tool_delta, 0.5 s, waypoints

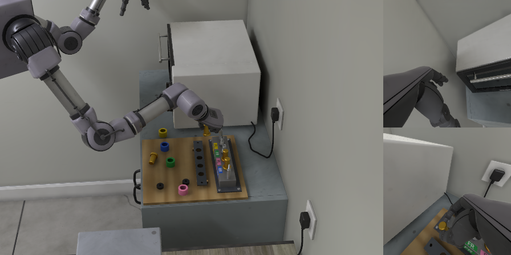R 49 1251 1700, -20 91 36, 94 8 33, 6, tips 15 31 125, 22 61 126, 5 43 68, -11 41 61, -27 39 55. L -240 1026 2212, 0 100 0, -82 0 -57, 96, tips 15 12 123, 26 -105 124, 5 -106 125, -16 -106 122, -40 -102 103. Base. Camera 1354, 0 59 80, 100 0 0

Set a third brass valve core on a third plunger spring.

R466540466511531488494t501509498i499492497m500501496r500501498l500501498 L500500500 B500500500
